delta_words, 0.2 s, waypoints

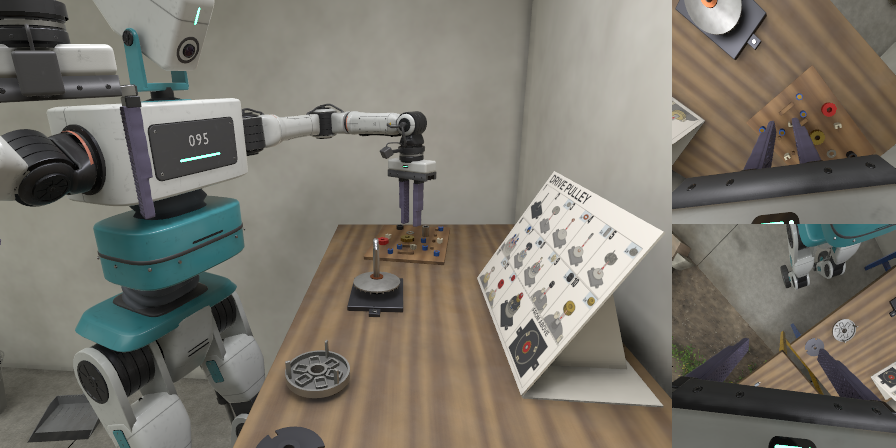R -276 112 419, 0 100 1, 82 -1 57, 128. L 190 345 1114, 0 100 -1, -65 1 76, 31. Camera 1273, -1 30 95, 100 5 0

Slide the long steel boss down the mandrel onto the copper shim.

R away 1 tipaway 0 L right 23 down 14 away 46 tipaway 0
